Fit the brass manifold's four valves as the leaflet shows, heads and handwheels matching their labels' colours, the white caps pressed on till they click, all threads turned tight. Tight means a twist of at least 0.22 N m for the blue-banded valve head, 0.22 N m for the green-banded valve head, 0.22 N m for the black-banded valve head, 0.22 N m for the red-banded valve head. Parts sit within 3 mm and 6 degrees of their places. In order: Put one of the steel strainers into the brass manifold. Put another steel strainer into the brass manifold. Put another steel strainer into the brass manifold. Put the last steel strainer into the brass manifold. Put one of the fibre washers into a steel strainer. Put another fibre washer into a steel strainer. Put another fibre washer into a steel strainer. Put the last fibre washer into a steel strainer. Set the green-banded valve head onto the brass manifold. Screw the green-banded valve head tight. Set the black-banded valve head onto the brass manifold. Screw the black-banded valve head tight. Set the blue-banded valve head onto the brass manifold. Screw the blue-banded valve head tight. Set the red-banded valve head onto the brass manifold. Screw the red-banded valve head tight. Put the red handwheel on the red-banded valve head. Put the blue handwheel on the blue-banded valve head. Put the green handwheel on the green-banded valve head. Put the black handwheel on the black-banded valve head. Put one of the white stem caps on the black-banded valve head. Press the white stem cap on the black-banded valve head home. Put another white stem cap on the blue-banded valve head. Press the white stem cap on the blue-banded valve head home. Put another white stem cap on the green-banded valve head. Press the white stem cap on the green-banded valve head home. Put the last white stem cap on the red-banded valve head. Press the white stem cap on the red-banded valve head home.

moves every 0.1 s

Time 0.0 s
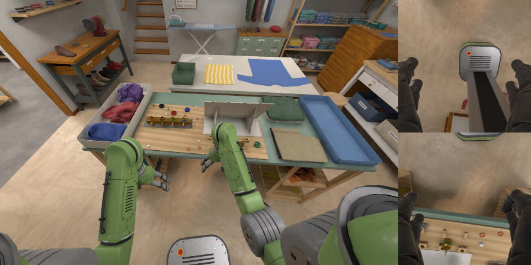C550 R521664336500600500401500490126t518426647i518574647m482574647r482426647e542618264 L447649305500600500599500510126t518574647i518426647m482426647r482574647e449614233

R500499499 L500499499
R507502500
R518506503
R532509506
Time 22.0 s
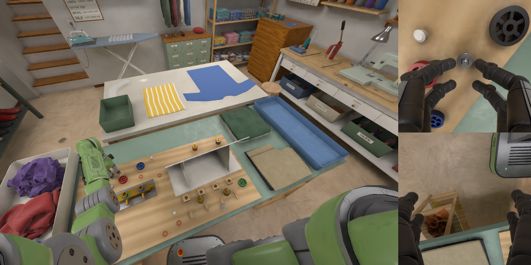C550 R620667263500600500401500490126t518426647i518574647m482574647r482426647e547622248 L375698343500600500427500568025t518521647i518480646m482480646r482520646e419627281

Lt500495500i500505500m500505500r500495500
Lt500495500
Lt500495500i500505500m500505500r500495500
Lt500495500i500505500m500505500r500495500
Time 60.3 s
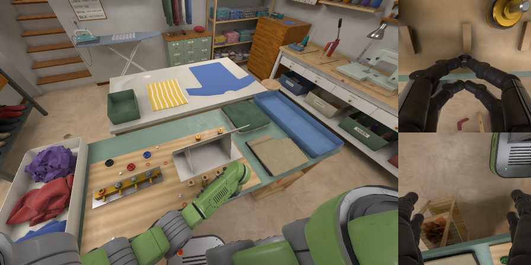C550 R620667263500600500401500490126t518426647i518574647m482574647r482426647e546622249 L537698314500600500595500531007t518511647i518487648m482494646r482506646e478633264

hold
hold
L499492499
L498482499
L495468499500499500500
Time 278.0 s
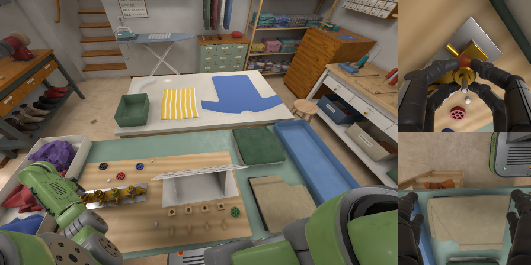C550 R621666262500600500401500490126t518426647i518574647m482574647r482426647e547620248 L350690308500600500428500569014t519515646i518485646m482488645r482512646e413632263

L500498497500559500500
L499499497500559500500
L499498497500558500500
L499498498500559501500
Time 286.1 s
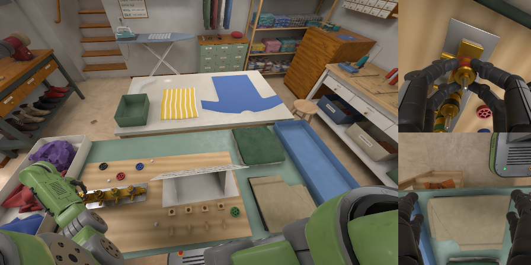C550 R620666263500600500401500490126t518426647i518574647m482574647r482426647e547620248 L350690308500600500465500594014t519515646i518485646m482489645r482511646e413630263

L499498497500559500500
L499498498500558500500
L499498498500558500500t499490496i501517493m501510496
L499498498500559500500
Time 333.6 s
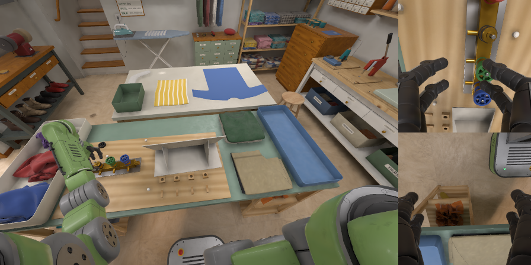C550 R620666263500600500401500490126t518426647i518574647m482574647r482426647e546620249 L364668342500600500483500599048t519532646i518469647m482468646r482532647e412619282

B511525471
B516534461
L494504501 B520542452
B523548444
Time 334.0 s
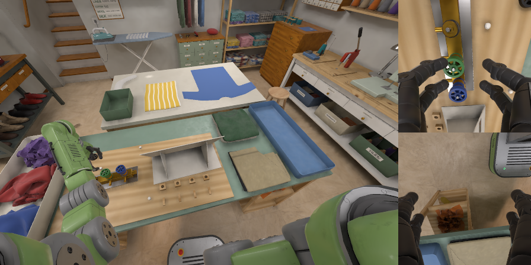C550 R620666263500600500401500490126t518426647i518574647m482574647r482426647e548620249 L364668342500600500483500599048t519532646i518469647m482468646r482532647e413619281

B525552439
B526554435
B527555434
B526554436
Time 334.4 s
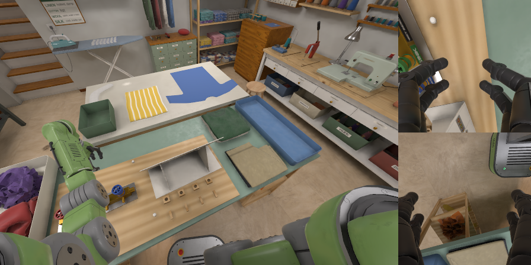C550 R621666263500600500401500490126t518426647i518574647m482574647r482426647e550620249 L365668342500600500483500599048t519532646i518469647m482468646r482532647e415619280

B525551440
B522546445
B519540453
B515532463
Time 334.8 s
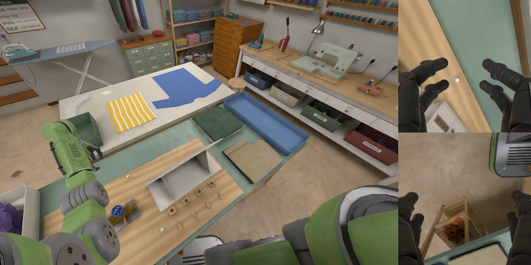C550 R621665262500600500401500490126t518426647i518574647m482574647r482426647e550620248 L366669341500600500483500599048t519532646i518469647m482468646r482532647e415619280

B510523474
B505512485
hold
hold
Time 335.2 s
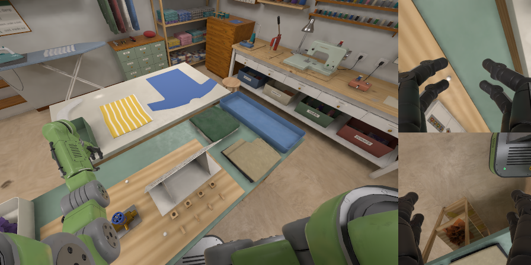C550 R621666262500600500401500490126t518426647i518574647m482574647r482426647e548620248 L366669341500600500483500599048t519532646i518469647m482468646r482532647e414619282

hold
hold
hold
L494498494
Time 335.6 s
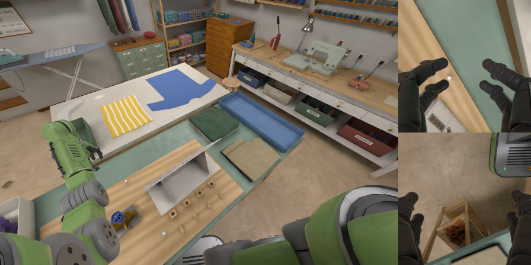C550 R620666263500600500401500490126t518426647i518574647m482574647r482426647e547620248 L364668341500600500483500599048t519532646i518469647m482468646r482532647e412619283

L491496485
L485503471
L480513461
L476519457
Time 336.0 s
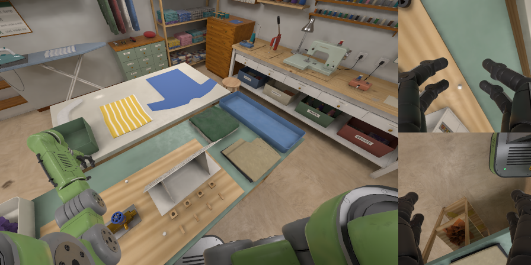C550 R620666262500600500401500490126t518426647i518574647m482574647r482426647e547620248 L357672328500600500483500599048t519532646i518469647m482468646r482532647e411622276

L475522457
L475525458
L475526458
L475525459
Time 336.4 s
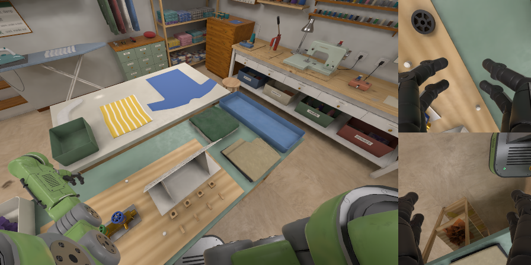C550 R621666263500600500401500490126t518426647i518574647m482574647r482426647e547620249 L346683310501600500483500599048t519532646i518469647m482468646r482532647e409626267

L476525458500499500500
L477525458
L478523460
L482519468
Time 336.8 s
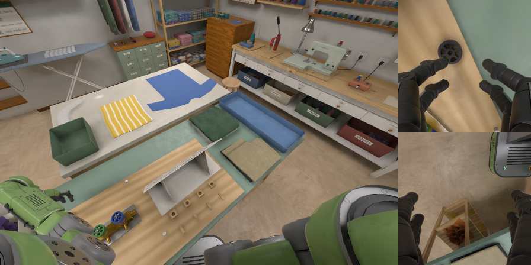C550 R621666263500600500401500490126t518426647i518574647m482574647r482426647e547620249 L336694293501600500482500598048t519532646i518469647m482468646r482532647e405628260

R501500499 L487513477
L494507487
hold
hold
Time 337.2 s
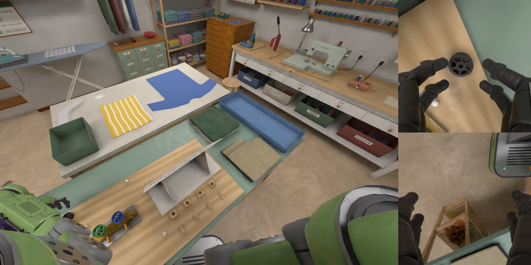C550 R621666263500600500401500490126t518426647i518574647m482574647r482426647e547620249 L333697288501600500482500598048t519532646i518469647m482468646r482532647e403629258

hold
hold
hold
L502506497
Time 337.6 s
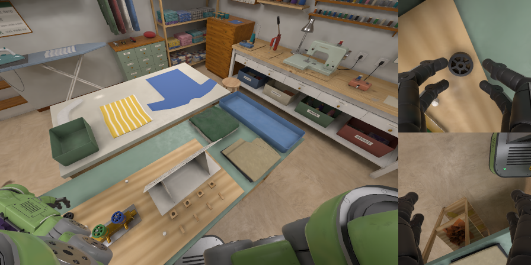C550 R621666263500600500401500490126t518426647i518574647m482574647r482426647e547620249 L333697288500600500482500598048t519532646i518469647m482468646r482532647e403629258

L504513494
L504516495
L502516497500500501500
L502514499
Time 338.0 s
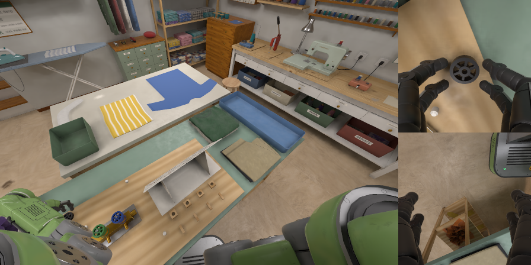C550 R621666263500600500401500490126t518426647i518574647m482574647r482426647e547620249 L334704287500600500482500598048t519532646i518469647m482468646r482532647e404630257

L501510500
L501505500
L501501499
hold
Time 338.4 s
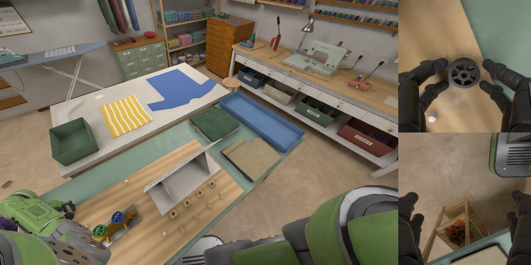C550 R621666263500600500401500490126t518426647i518574647m482574647r482426647e547620249 L334706287500600500482500598048t519532646i518469647m482468646r482532647e404631257

hold
Lt500498500i500503500m500502500r500497500
Lt500496500i500505500m500505500r500495500
Li500505500r500495500
Lt500496500i500505500m500505500r500495500
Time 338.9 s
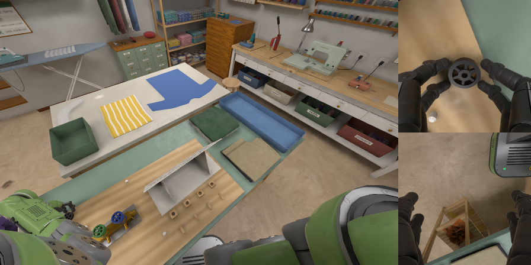C550 R621666263500600500401500490126t518426647i518574647m482574647r482426647e547620249 L334706287500600500482500598041t519529646i518472647m482472646r482528647e404631257

Lt500496500i500505500m500505500r500495500
Lt500496500i500505500m500504500r500495500
Lt500496500i500502500m500505500r500498500
Lt500496500i500500499m500505500r500500499
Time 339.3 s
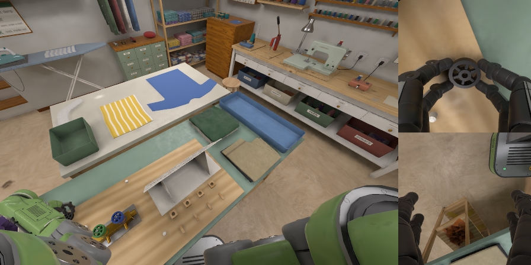C550 R621666263500600500401500490126t518426647i518574647m482574647r482426647e547620249 L334706287500600500482500598033t519525646i518476647m482476646r482525647e404631257

Lt499500500i500503499m500501500r500497499
Lt500497499i500509498m500505498r500491498
Lt500494498i500514497m500510497r500486497
Lt500491498i500515496m500513496r500485496
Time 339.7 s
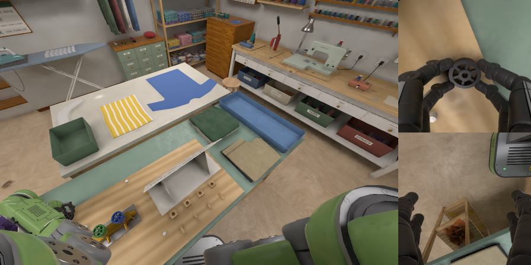C550 R621666263500600500401500490126t518426647i518574647m482574647r482426647e547620249 L334706287500600500482500598031t519524646i518477647m482478646r482523647e404631257

Lt500492497
hold
hold
L501491499
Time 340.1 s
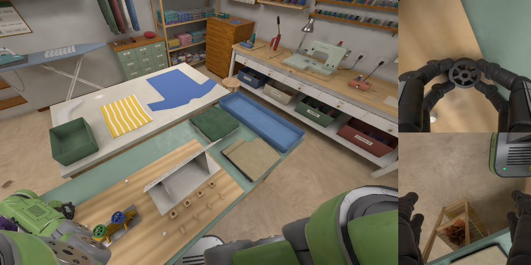C550 R621666263500600500401500490126t518426647i518574647m482574647r482426647e547620249 L334706287500600500482500598030t519523646i518477647m482478646r482523647e404631257

L504481497
L514472490
L525467481
L534466476
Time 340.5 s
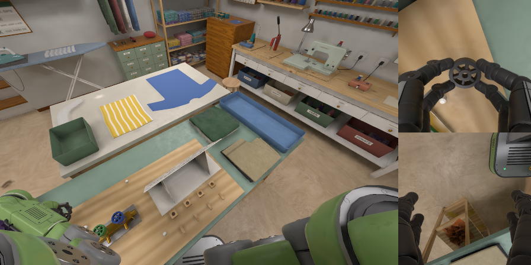C550 R621666263500600500401500490126t518426647i518574647m482574647r482426647e547620248 L340696283499600500482499598030t519523646i518477647m482478646r482523647e412633253

L538467474
L540470474
L541472474
L543474475
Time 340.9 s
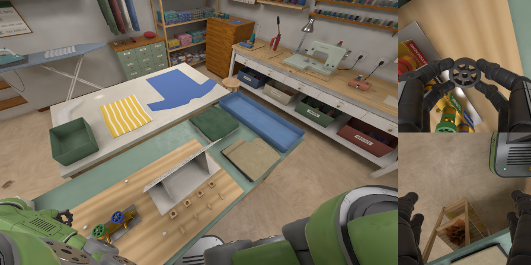C550 R620666263500600500401500490126t518426647i518574647m482574647r482426647e547620249 L356682272498600501482499598030t519523646i518477647m482479646r482523647e428636246

L544477476
L546481476
L545486478
L536496484
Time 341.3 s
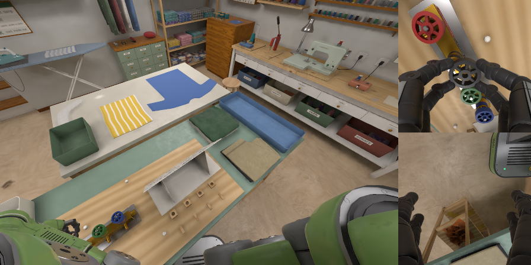C550 R620666263500600500401500490126t518426647i518574647m482574647r482426647e547620249 L376673262498600501482499598030t519523646i518477647m482479646r482523647e446633239

L524504490
L512506495
hold
L499501499499500499500
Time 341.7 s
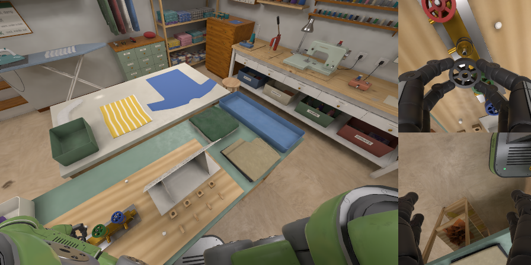C550 R620666263500600500401500490126t518426647i518574647m482574647r482426647e546620249 L382674259499600500482500598030t519523646i518477647m482479646r482523647e452634237

hold
L501500500
L500500500
L493501498
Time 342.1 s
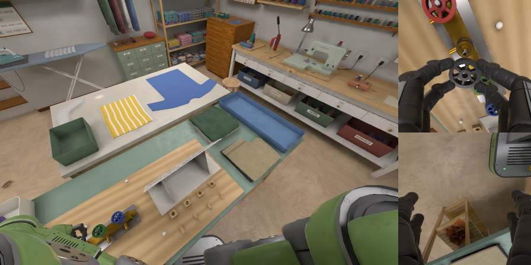C550 R620666263500600500401500490126t518426647i518574647m482574647r482426647e547620249 L382675259500600500482500598030t519523646i518477647m482479646r482523647e452633237

L486503497
L486507497
L490510498
L495510499
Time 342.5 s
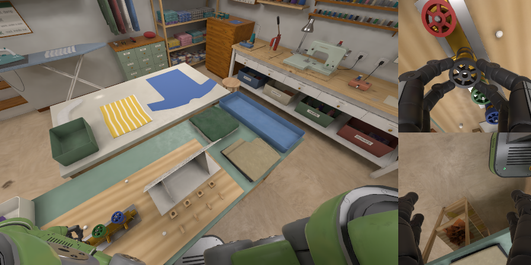C550 R620666263500600500401500490126t518426647i518574647m482574647r482426647e547620249 L377678258501600500482500598030t519523646i518477647m482479646r482523647e448635239

L499508499
L501505499
hold
hold
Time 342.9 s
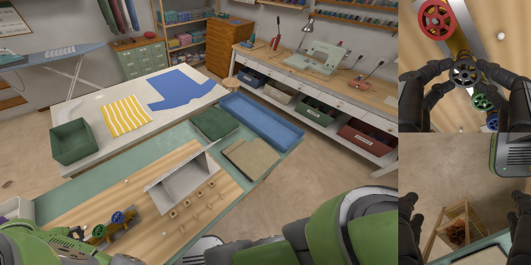C550 R620666263500600500401500490126t518426647i518574647m482574647r482426647e547620249 L376680258500600500482500598030t519523646i518477647m482479646r482523647e448636239

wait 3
L500500500
hold
L500500500
hold
hold
L500503500
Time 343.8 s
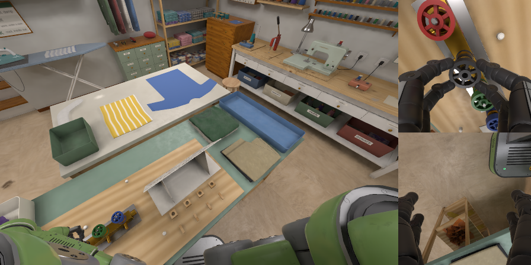C550 R620666263500600500401500490126t518426647i518574647m482574647r482426647e547620249 L377680258500600500482500598030t519523646i518477647m482479646r482523647e448636239

L500507500
L500508500
L501508500
hold
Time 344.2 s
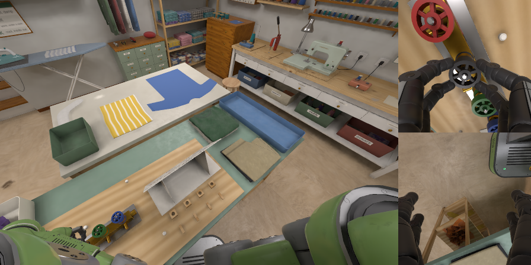C550 R620666263500600500401500490126t518426647i518574647m482574647r482426647e547620249 L377684258500600500482500598030t519523646i518477647m482478646r482523647e449637238

L500502500
hold
hold
Lt500495499i500511497m500509497r500489497
Lt500498500i500504499m500503499r500496499
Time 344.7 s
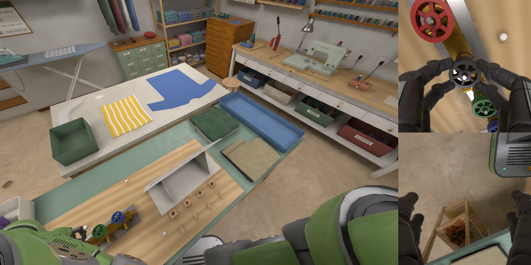C550 R620666263500600500401500490126t518426647i518574647m482574647r482426647e547620249 L376684258500600500482500598030t519523646i518477647m482478646r482523647e449637238

Lt500501500i500499500m500499500r500501500
Lt500501500i500499500m500499500r500501500
Lt500502500i500498500m500498500r500502500
Lt500502500i500498500m500498500r500502500
Lt500506500i500493500m500493500r500506500
